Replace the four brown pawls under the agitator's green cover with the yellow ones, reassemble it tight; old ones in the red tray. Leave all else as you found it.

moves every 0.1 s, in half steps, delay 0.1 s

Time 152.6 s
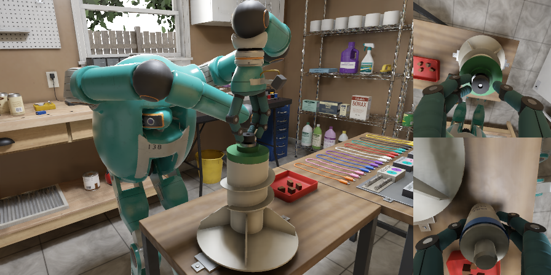C517 R528602445500600500444500583048t500468644i512532646m488534646e470514410 L522544396500600500445500417037t500527646i512474646m488474647e550496465

L502500499501388498500
L502500499500390500500
L502500499500390500500
L502498501500388500500
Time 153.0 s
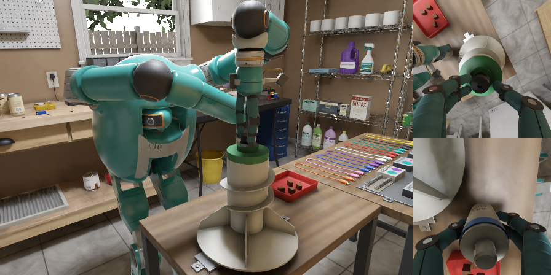C517 R528602445500600500444500583048t500468644i512532646m488534646e470514410 L522544396500600500515500401037t500527646i512474646m488474647e550494465

L502500501500388500500
L502500501500388500500
L501500502500388500500t500496500i500504500m500504500
L501498502500388500500t500495500m500505500e496480507
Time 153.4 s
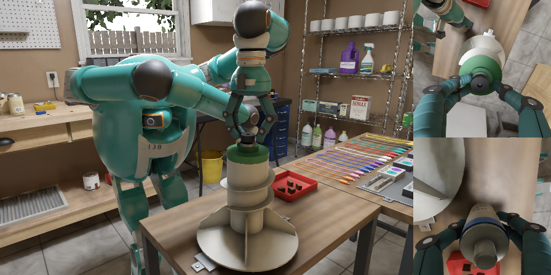C517 R528602445500600500444500583048t500468644i512532646m488534646e470514410 L523544396500600500589500455037t500527646i512474646m488474647e550491466

R500498500 L501500502502396499500t500495500i500504500
R500490500 L501500502502436499500t500495500i500504500m500505500
R500476500 L500502500500478500500t500495500i500499500m500505500
R498458499e493468498 Lt500495500m500505500
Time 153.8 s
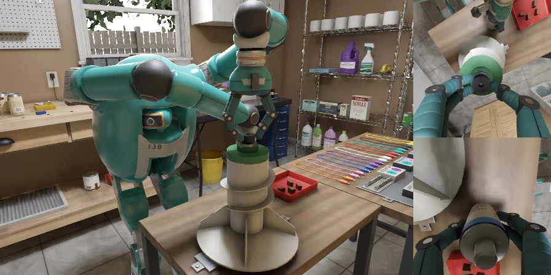C517 R528601445500600500444500583048t500468644i512532646m488534646e469514409 L523544396500600500599500512027t500522645i512478646m488478646e549489467

R493444496e486456493 L500500500500508500500t500493498i500505499m500505499
R476432488 L500500500500548500500t500480491i500518494m500516494
R458426480 L499500498500588500500t500472485i500524491m500523490
R450426476 L499500498500606500500i500522492
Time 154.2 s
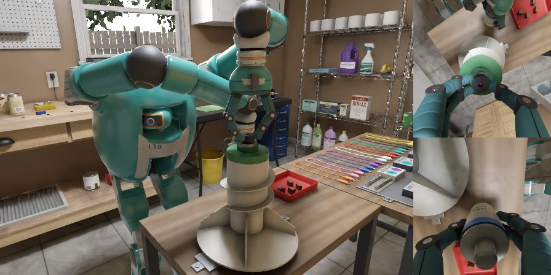C517 R526590444500600500444500583048t500468644i512532646m488534646e466505407 L523544396500600500600500499023t500519645i512478646m488480647e549489467

R446428475 L499500498500610500500i500522492m500523490
R446430475 L498498499500610500500
R448428474 L498498499500612500500t500474487
R448428474 L500500500498612501500
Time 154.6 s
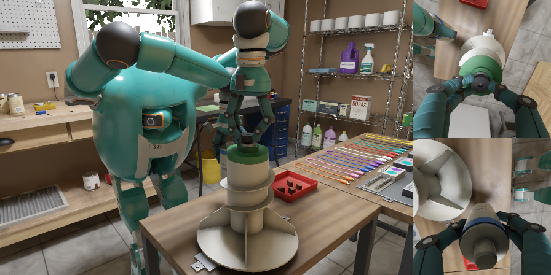C517 R514574438501600500444500583048t500468644i512532646m488534646e453494400 L522544396500600500568500426021t500518645i512479646m488481646e550493465

R446430475 L500498500498612501500e504508499
R446432475 L500498500500610500500t500471484i500525490m500526488
R448428474 L500500500500610500500t500467481i500528488m500529486
R448428474 L500498500498612501500t500464478i500531486m500532484
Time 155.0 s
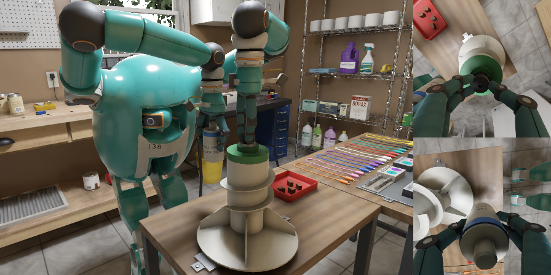C517 R501556432501600500444500583048t500468644i512532646m488534646e435483394 L521544396500600500479500402021t500518645i512479646m488481646e550496465

R448430474 L502498499498610501500
R448430474e431470497 L502500499500610500500
R448432474e434472501 L502498499500612500500e502502501
R450434476e438480500 L504498499498612501500
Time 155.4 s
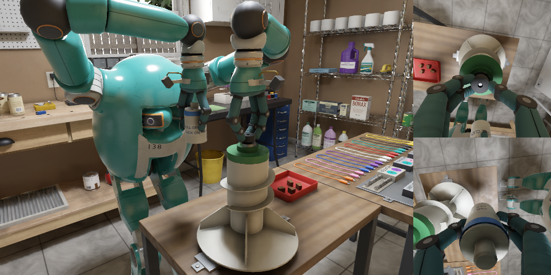C517 R490542427501600500444500583048t500468644i512532646m488534646e423478393 L521544397500600501419500441021t500518645i512479646m488481646e551498464

R455438477e443484503 L504500499499612502500
R466456482 L504498499499610502500
R480470487 L504498499500610500500
R490484492 L503498497500612500500
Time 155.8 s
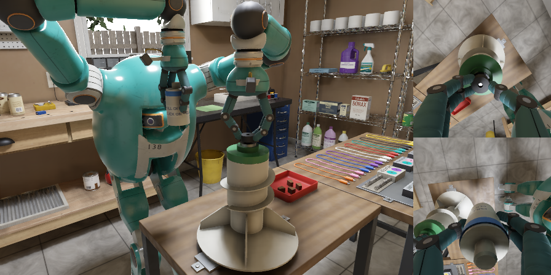C517 R480530423500600500444500583048t500468644i512532646m488534646e411475394 L521544397500600500402500521021t500518645i512480646m488481646e552500464

R495492497 L503498497499604502500
R498496499 L503498497499566502500
hold
L501498496500506500500m500530486
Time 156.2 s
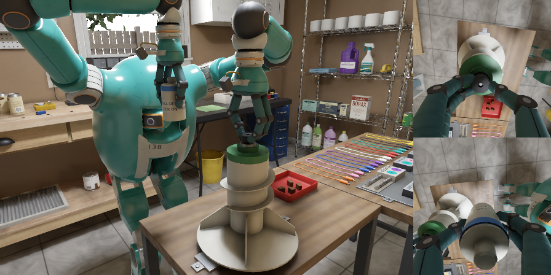C517 R478527422500600500444500583048t500468644i512532646m488534646e409474394 L522544397500600500439500579021t500518645i512480646m488482646e552501464

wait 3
Lt500480491i500516495m500516494
Lt500499500i500501500m500501500
Lt500501500i500499500m500499500
Lt500502500i500497500m500497500
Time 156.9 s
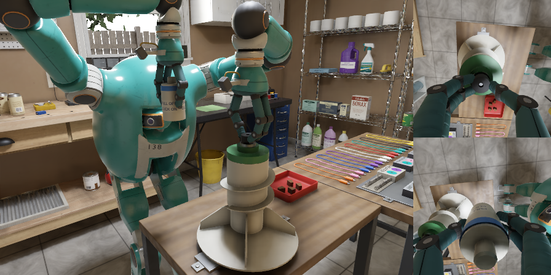C517 R478527422500600500444500583048t500468644i512532646m488534646e409474394 L522544397500600500439500579023t500521645i512479646m488482646e552501464

Lt500502499i500496500m500496500
Lt500507499i500492500m500491500
Lt500508499i500494500m500490500
Lt500507500m500493500
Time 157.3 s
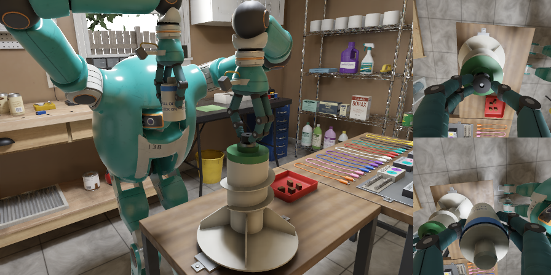C517 R478527422500600500444500583048t500468644i512532646m488534646e409474394 L522544397500600500440500580031t500524645i512475646m488478646e552501464

R500500500 Lt500503500m500497500
Lt500500501
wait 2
L500496500
L500486500
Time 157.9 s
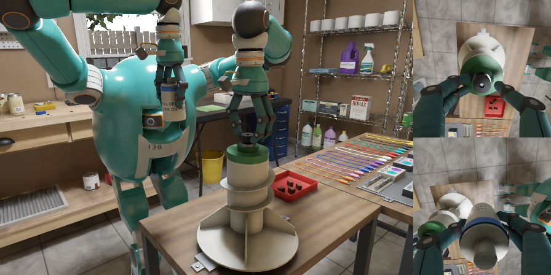C517 R479527422500600500444500583048t500468644i512532646m488534646e409474394 L522544397500600500440500580042t500530646i512471646m488471647e552501464

R514500492 L501472504500496500500
R540500477 L505458511500490500500e499468511
R565500464 L522452529500466500500e514452531
R582500456 L544458557500432500500e543456561
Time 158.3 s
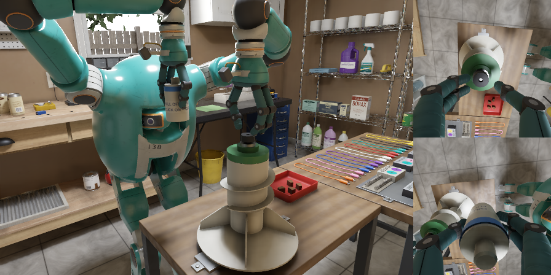C517 R484527418500600500444500583048t500468644i512532646m488534646e416475394 L523536399500600500434500575042t500530646i512471646m488471647e553494467

R587502453 L560464579500410500500
R588500450 L562464587500402500500
R588500450t500538485m500465488 L560466586502400499500
R586500451 L561466585502400499500
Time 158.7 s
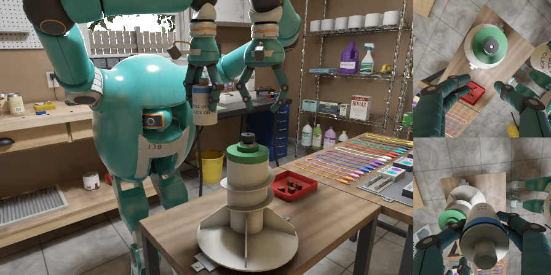C517 R503527407499600500444499583048t500468644i512532646m488534646e433479396 L536528416500600499402500517042t500530646i512471646m488471647e565489485

R581504454 L561466583502402499500e536478590
R574510460 L561466583502402499500e528476590
R554520469 L552470573500414500500
R525528485 L539478556500434500500
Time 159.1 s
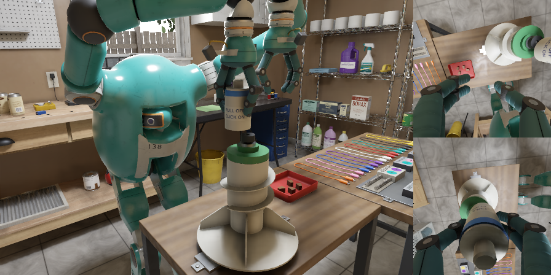C517 R521529398499600501444499583048t500467645i512532646m488533646e448484401 L549521434500600500416500446042t500530646i512471646m488471647e572484505

R507524494 L523486533502460499500
R499516498 L507494513502482499500
R500508500
R500502500 L500500500
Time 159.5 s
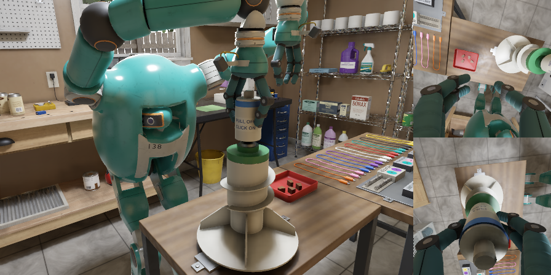C517 R522533397500600500444500583048t500467645i512532646m488533646e449486400 L553518440500600500432500427042t500530646i512471646m488471647e573484509

hold
hold
hold
R501504502
R501510504
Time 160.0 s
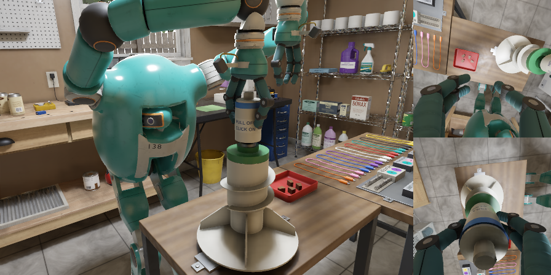C517 R522534397500600500444500583048t500467645i512532646m488533646e448486400 L553518440500600500432500427042t500530646i512471646m488471647e573484509

R501512502
R500510500
R500510500
R500508500
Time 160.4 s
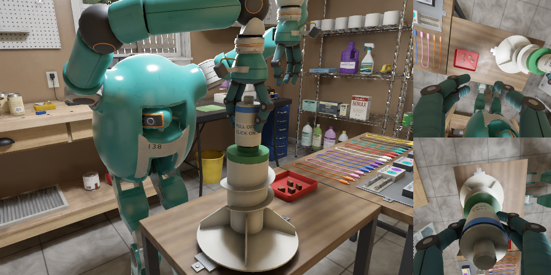C517 R523536397500600500444500583048t500467645i512532646m488533646e448487400 L553518440500600500432500427042t500530646i512471646m488471647e573484509

R500508500
R498508501
R498508501
R500508500
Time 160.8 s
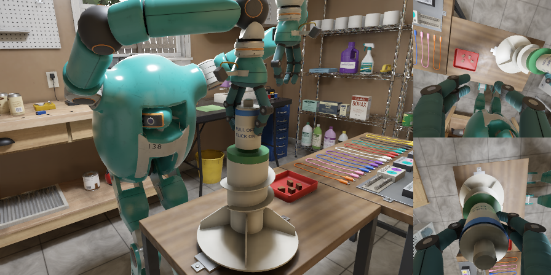C517 R522538397500600500444500583048t500467645i512532646m488533646e448487399 L553518440500600500432500427042t500530646i512471646m488471647e573484509

R500508500
hold
hold
R500512500
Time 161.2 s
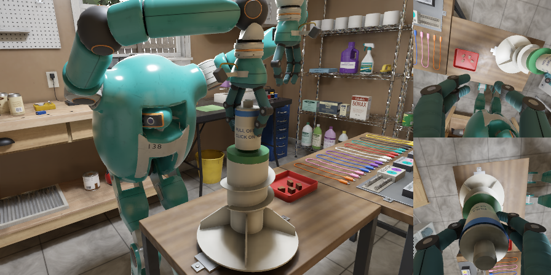C517 R522538397500600500444500583048t500467645i512532646m488533646e448487399 L553518440500600500432500427042t500530646i512471646m488471647e573484509

R500516500
R500518500
R500524500
R500526500
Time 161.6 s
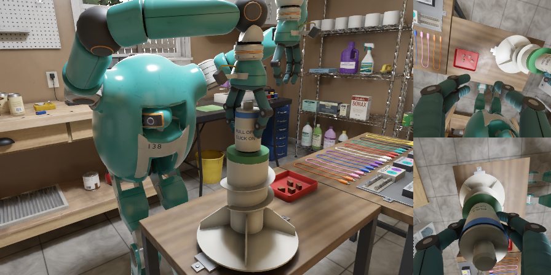C517 R522539397501600500444501583048t500467645i512532646m488533646e448488398 L553518440500600500432500427042t500530646i512471646m488471647e573484509

R500528500t500540482i500469490m500468490
R500522500
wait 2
R501514502
R501506502 L501500498
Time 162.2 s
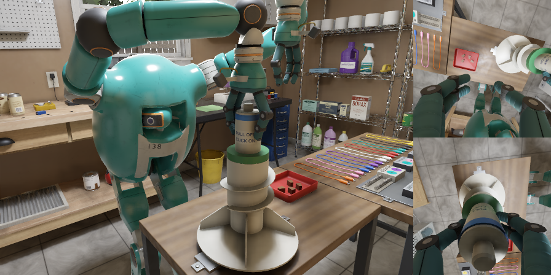C517 R522540397501600500444500583048t500467644i512531646m488533645e448489398 L553518440500600500432500427042t500530646i512471646m488471647e573484509

R501500502
R501494502
hold
hold
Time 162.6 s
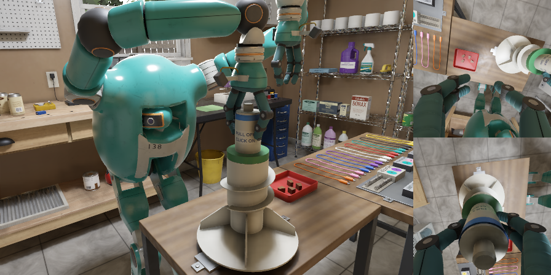C517 R522540397500600500444500583048t500467645i512532646m488533646e448488398 L554518440500600500432500427042t500530646i512471646m488471647e573484509

R501498502t500532488i500475493m500475493
R501500502t500511498i500491499m500491499
Rt500499500i500501500m500501500
R500498500t500498500i500502500m500502500
R500490500t500498500i500503500m500503500
R500476500t500497500i500504500m500504500
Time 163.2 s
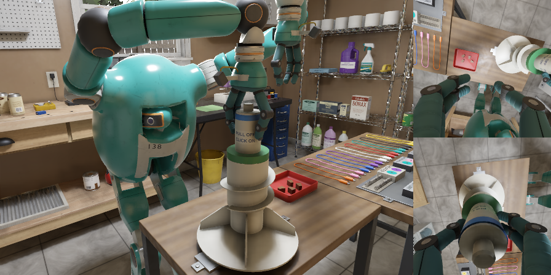C517 R522539397500600500444500583054t500464645i512534646m488536646e448488399 L553518440500600500432500427042t500530646i512471646m488471647e573484509

R500448500t500488500i500512500m500512500
R496426499t500487500i500512500m500510500
R476410494t500491500
R451412486m500503500e462454506
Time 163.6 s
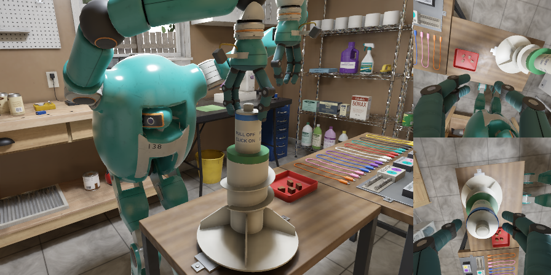C517 R520524397500600500444500583076t500452645i512545646m488545646e447482402 L554518440500600500432500427042t500530646i512471646m488471647e573484509

R418438478
R392474474
R383494471
R383502471
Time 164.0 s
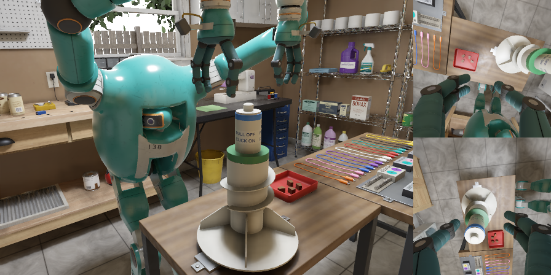C517 R499516391501600500444501583077t500452645i512547646m488546646e426477395 L553518440500600500432500427042t500530646i512471646m488471647e573484509

R383504471
R387504472
R405504477
R432504485e438504500
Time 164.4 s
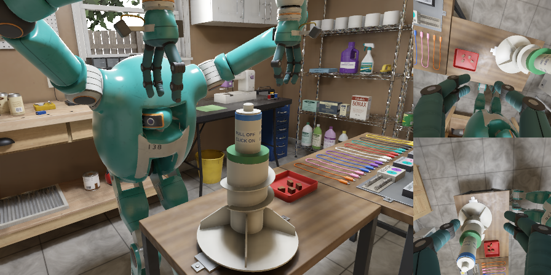C517 R477517386501600500444501583077t500452645i512547646m488546646e407478391 L553518440500600500432500427042t500530646i512471646m488471647e573484509

R465502493
R491500498
hold
hold
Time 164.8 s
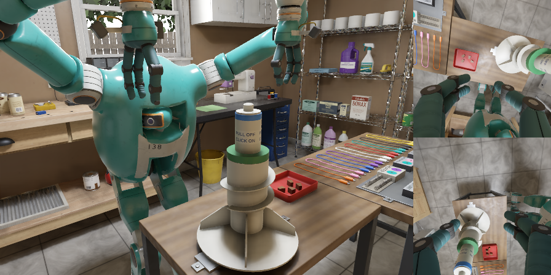C517 R470517385500600500444500583077t500452645i512547646m488546646e398479391 L554518440500600500432500427042t500530646i512471646m488471647e573484509

hold
hold
hold
hold
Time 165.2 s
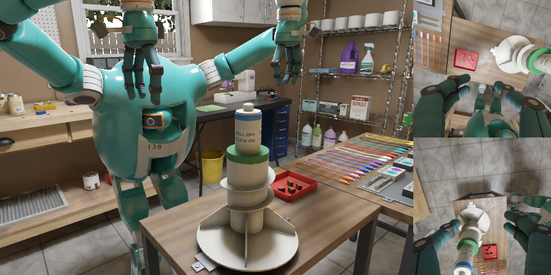C517 R470517384500600500444500583077t500452645i512547646m488546646e399479391 L553518440500600500432500427042t500530646i512471646m488471647e573484509

hold
hold
hold
hold
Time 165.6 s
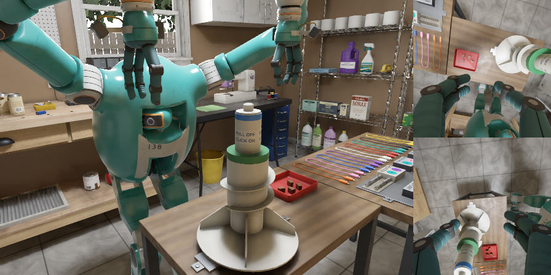C517 R470517384500600500444500583077t500452645i512547646m488546646e399479391 L553518440500600500432500427042t500530646i512471646m488471647e573484509

done
